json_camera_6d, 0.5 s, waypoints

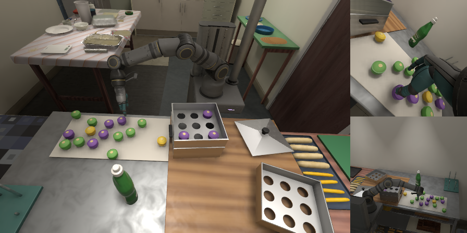R -242 -35 788, 2 68 73, 6 73 -68, 37, tips 13 5 104, 12 74 105, 5 37 62. Base. Camera 1554, 4 -68 -73
{"arm": {"position": [-0.242, -0.035, 0.788], "rotation": [0.998, -0.060, 0.031, 0.065, 0.730, -0.680], "gripper": 0.037, "thumb": [0.013, 0.005, 0.104], "index": [0.012, 0.074, 0.105], "middle": [0.005, 0.037, 0.062]}, "base": [0.000, 0.000, 0.000]}

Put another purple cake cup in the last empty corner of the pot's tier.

{"arm": {"position": [-0.281, -0.004, 0.822], "rotation": [0.999, 0.041, 0.022, -0.015, 0.728, -0.686], "gripper": 0.037, "thumb": [0.013, 0.004, 0.104], "index": [0.012, 0.074, 0.106], "middle": [0.005, 0.037, 0.062]}, "base": [0.000, 0.000, 0.000]}
